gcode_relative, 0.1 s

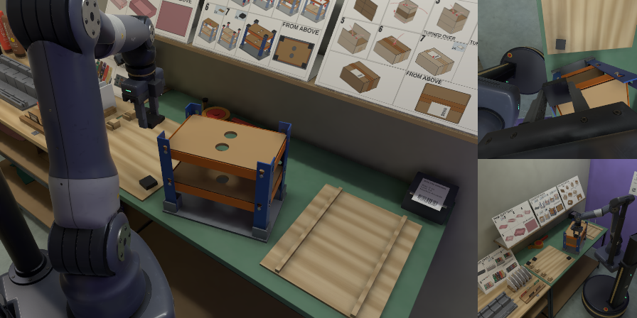R 295 326 294, 1 0 -100, 83 55 1, 40. Base. Camera 39 -499 817, 43 66 -62, 85 -53 2

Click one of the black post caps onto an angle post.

G91 G1 X5.8 Y-13.6 Z0.2 A-0.1 B0.2 C1.0 S30.8
